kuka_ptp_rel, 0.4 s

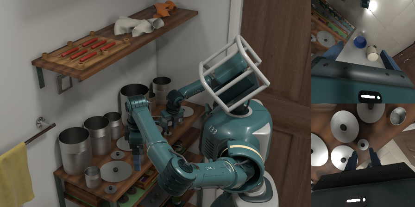R joints 108 99 -122 134 -117 83 97, 301 -423 59, 14 -22 -97, -85 -52 0, 35. L joints 126 44 -95 107 -59 102 -114, 379 171 329, 0 0 -100, 0 100 0, 110. Torso joints 392. Base. Camera 224 1253 1176, 7 -86 -50, -100 -7 -2

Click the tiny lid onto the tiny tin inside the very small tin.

R: PTP_REL {A1 -2.29, A2 -0.87, A3 -2.03, A4 -4.09, A5 -2.13, A6 -4.95, A7 -1.29}
R: GRIP(32.5)
L: PTP_REL {A1 0.01, A2 0.06, A3 0.00, A4 0.04, A5 0.01, A6 0.00, A7 -0.01}
